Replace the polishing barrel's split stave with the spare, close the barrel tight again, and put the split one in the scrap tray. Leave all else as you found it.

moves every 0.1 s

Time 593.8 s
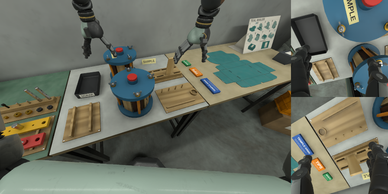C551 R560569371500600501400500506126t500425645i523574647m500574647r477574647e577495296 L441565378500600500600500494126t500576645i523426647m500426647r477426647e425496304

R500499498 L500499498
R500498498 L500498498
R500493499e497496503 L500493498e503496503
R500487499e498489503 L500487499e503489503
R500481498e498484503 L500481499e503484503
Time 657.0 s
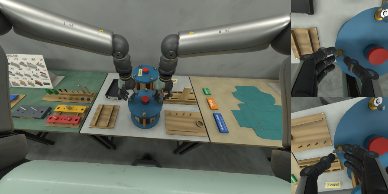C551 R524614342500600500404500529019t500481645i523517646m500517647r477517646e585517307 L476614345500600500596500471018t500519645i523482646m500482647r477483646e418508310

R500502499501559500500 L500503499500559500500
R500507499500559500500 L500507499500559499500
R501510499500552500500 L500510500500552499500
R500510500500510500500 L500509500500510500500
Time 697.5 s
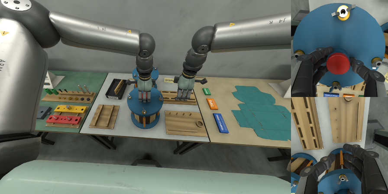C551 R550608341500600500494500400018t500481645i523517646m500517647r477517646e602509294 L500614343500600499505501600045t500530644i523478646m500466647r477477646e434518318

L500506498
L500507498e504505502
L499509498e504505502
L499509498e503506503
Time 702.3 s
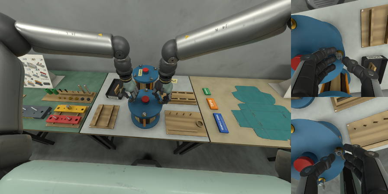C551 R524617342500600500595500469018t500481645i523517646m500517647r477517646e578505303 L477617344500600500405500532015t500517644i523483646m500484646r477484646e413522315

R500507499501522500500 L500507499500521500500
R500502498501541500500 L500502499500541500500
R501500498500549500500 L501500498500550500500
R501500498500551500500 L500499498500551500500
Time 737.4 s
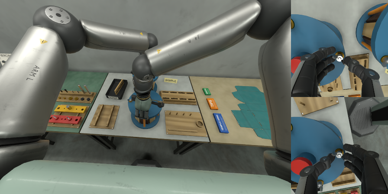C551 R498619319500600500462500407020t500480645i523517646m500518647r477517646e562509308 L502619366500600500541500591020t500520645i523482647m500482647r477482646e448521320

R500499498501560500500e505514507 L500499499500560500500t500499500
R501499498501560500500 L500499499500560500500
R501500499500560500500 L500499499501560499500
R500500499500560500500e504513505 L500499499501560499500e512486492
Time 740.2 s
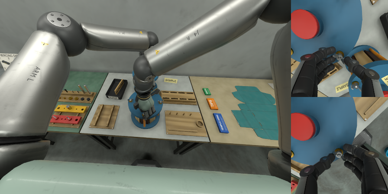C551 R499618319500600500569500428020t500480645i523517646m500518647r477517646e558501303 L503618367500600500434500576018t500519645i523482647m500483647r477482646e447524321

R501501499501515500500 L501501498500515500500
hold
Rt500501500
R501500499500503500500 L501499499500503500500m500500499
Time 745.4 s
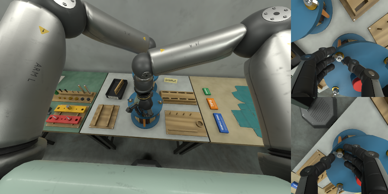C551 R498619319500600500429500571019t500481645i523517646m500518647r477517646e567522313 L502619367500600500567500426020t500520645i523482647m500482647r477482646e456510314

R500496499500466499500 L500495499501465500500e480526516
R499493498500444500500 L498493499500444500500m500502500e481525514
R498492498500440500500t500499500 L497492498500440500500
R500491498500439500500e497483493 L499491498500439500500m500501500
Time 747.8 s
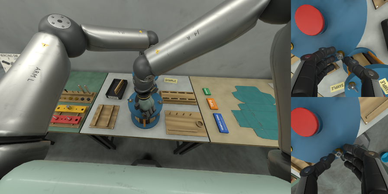C551 R499619319500600500573500432020t500480645i523517646m500518647r477517646e558501303 L503618366500600500430500572019t500519645i523482647m500482647r477482646e447526322

R500503499501554500500e506513509 L500503498500554500500t500501500
R501501499501558500500t500501500 L501500498501558500500
R501500499500558500500 L501500498501558500500
R501500499500559500500e507514508 L501499499500559500500
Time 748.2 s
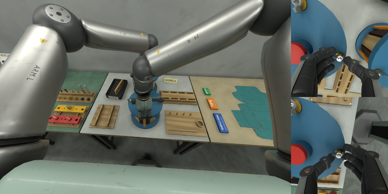C551 R498619319500600500499500400020t500480645i523517646m500518647r477517646e561507307 L502619366500600500506500600020t500520645i523482647m500482647r477482646e449520320

R501500499501559500500 L500499499500559500500t500499499
R500499498501560500500 L500499499500560500500
R500499498501559500500e505514507 L500499499500559500500
R500500499501560500500t500501499 L501499499500560499500m500501499
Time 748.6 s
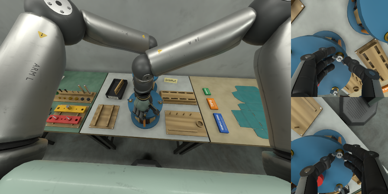C551 R498619319500600500429500429020t500480645i523517646m500518647r477517646e563513309 L502619366500600500574500568021t500520645i523482647m500482647r477482646e452514317

R500500499500559500500e505513506 L500499499500559499500t500499500
R500499499500557500500t500501499 L500499499500556500500t500499500m500502499e509493495
R500499499501556500500m500499499 L500499499500556500500e506498498
R500499499501556500500t500501500 L500499499500556500500m500503500e501503501
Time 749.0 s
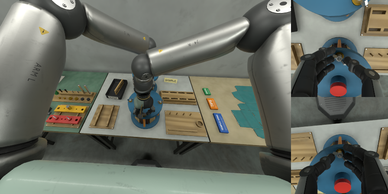C551 R498620319500600500400500508020t500481645i523517646m500518647r477517646e565518312 L502620367500600500599500487021t500520645i523482647m500481646r477482646e455511314

R500499499501557500500 L500499499501556499500e500504502
R499499499501556500500 L500499500500556499500
R500498499500527500500 L500498500500528500500e499506503
R500496499500481500500 L501496499500481500500t500498500e485521513
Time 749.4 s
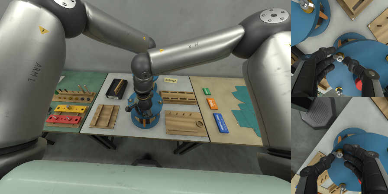C551 R498619319500600500435500576020t500481645i523517646m500518646r477517646e566522314 L502619367500600500562500421019t500519645i523482647m500483647r477482646e455511315

R500494499500451500500 L499494498500450500500t500499500e481527516
R499493499500442500500 L498492498500441500500m500502499
R499492498499441500500t500499500e497483493 L498492498500441501500t500501500m500500499
R501492498499443500500e496482492 L500493497500443501500m500499500
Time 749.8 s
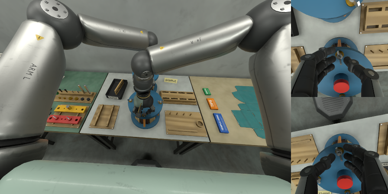C551 R498617319500600500400500506019t500481645i523517646m500517646r477517646e566516311 L502617367500600500599500490017t500518645i523482647m500484646r477482646e448519319

R501493498500443500500e497484493 L500493498500443500500e498509504
R501495498500441500500e496486493 L500495498500442500500
R500497498499442500500e495487493 L500496499500442500500
R500498499499442500500 L500499499500441500500e502508503
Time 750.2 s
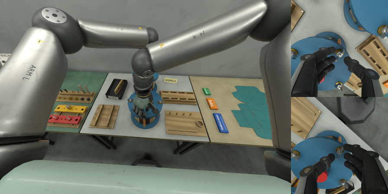C551 R498615319500600500423500437020t500480645i523517646m500517646r477517646e564509308 L502615367500600500580500560018t500519645i523482647m500483646r477482646e446523321

R500499499500443500500t500501500 L500499498500443500500e504502501
R501499499500443500500 L501499498500444501500e504502500
R501500499499444500500 L501499498500444500500e505502501
R501501499499443500500 L501501498500443500500e503504501
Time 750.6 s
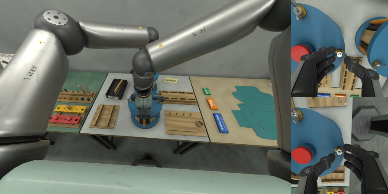C551 R498615319500600500507500400019t500481645i523517646m500517646r477517646e561503305 L503614366500600500497500600018t500519645i523482647m500483646r477482646e446524321

R501504499500443500500 L500504499500443500500e502504501
R500507499500441500500 L500508499500441500500
R500509499500454500500 L500510499500454500500
R500510499500499500500 L499510499500499500500
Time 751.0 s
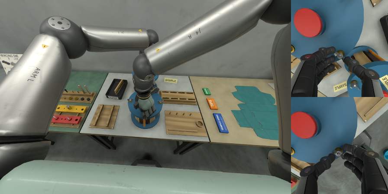C551 R499618319500600500576500435019t500481645i523517646m500517646r477517646e558501303 L503618367500600500427500569019t500519645i523482647m500483646r477482646e446528322

R500507499500540500500 L500506499500540500500
R501503499501557500500e507515510 L501502498500557500500
R501500499501561500500 L501500498500561500500
R501500498501559500500e507513508 L500499498500559500500
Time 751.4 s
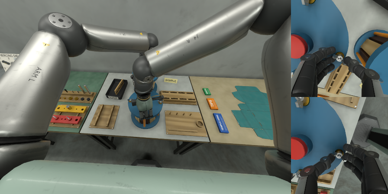C551 R498620319500600500515500401019t500481645i523517646m500517646r477517646e560507306 L503620366500600500490500599019t500520645i523482647m500483647r477482646e447524321

R501500499501560500500 L500499499500560500500t500499500
R500499499501559500500 L500499499500559500500
R500500498500559500500e506514507 L500499499500559499500
R500500498500559500500 L500499499500559499500
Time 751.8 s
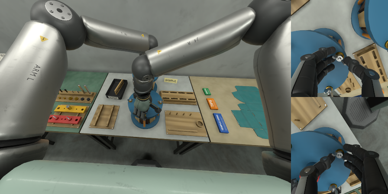C551 R498620319500600500433500426019t500481645i523517646m500517646r477517646e563512309 L502620367500600500571500571020t500520645i523482647m500482647r477482646e450518319

R500499499501560500500 L500499499501560500500t500499500
R500499499501560500500e505514506 L500499499501560500500
R500499499501559500500 L500499499500559500500
R500499499501558500500m500500501e504512505 L500499499500558500500t500499500
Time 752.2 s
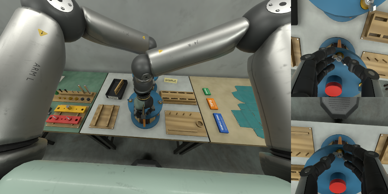C551 R498620319500600500400500505019t500481645i523517646m500518646r477517646e565518312 L502620367500600500600500490020t500520645i523482647m500482647r477482646e454512315

R500499499501558500500 L500499499500558499500e506498498
R500499499500556500500 L500500500500556499500t500498500
R499500500500549500500e501500500 L500499500500548500500e505500499
R500498500500508500500e496485495 L501497499500508500500e492512508
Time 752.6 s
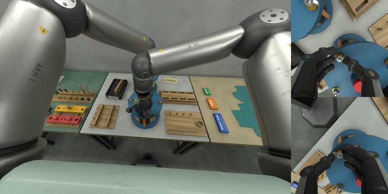C551 R498620319500600499429501571020t500481645i523517646m500518647r477517646e566521313 L502620367500600500567500426020t500519645i523482647m500482647r477482646e456510314

R500495499500465500500 L500496498500465500500e480526516
R500493498500445500500m500499499 L498493499500444500500t500500499m500502499e483524513
R500492498500440500500 L498492498500440500500t500501500
R500492498500440500500 L500491498500440501500
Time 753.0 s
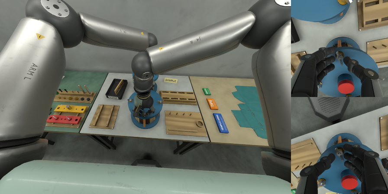C551 R499617319500600500402500520019t500481645i523517646m500517647r477517646e565514310 L502617367501600500597499476018t500518645i523482647m500483646r477482646e449518318

R500492498499440500500 L500492497500440501500
R501494498499441500500 L500494498500441500500e498509504
R500496499499444500500 L500496498500444500500m500499500
R500497499500444500500 L500497499500444500500
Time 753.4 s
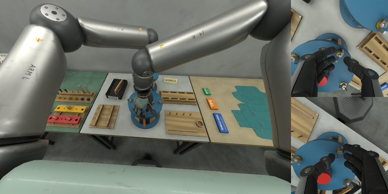C551 R498615319500600500415500447019t500481645i523517646m500517646r477517646e563508307 L502615367500600500587500550018t500519645i523482647m500483646r477482646e446522320

R501499499500444500500 L500499499500444501500e502509503
R500499499500462500500 L500500499500462500500
R501499499500485500500 L501499498500485500500
hold
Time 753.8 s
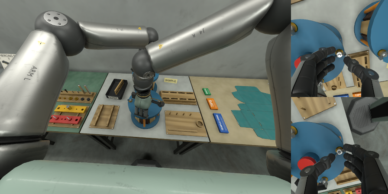C551 R498615319500600500466500406019t500481645i523517646m500517646r477517646e562505306 L502615367500600500538500592019t500519645i523482647m500482646r477482646e446524321

R500500499500500500500 L500499498500500500500
hold
R500499499500498500500 L500499499500499500500
R500499498500481500500 L501499499500481500500e504502500
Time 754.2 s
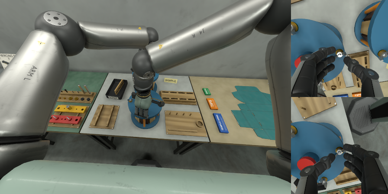C551 R498615319500600500466500406019t500481645i523517646m500517646r477517646e562505306 L502615366500600500538500593019t500519645i523482647m500482646r477482646e446524321

R500499498500459500500e494490493 L501500498500459500500e504501500
R501500499499447500500 L500500498500447500500e504500500
R501501499499444500500 L500501499500443500500
R500505499500443500500 L500505499500443501500
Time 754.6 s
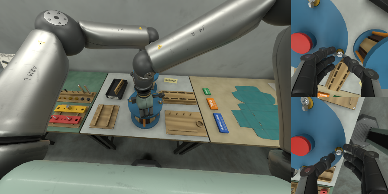C551 R499615319500600500526500403019t500481645i523517646m500517646r477517646e559501303 L503615366500600500479500598019t500519645i523482647m500482646r477482646e446525321

R500510500500442500500e488494496 L500510499500442500500
R501511500500471500500 L500510499500471500500
R500507499500519500500 L499508499500519500500
R501505497500550500500 L500504498500550500500
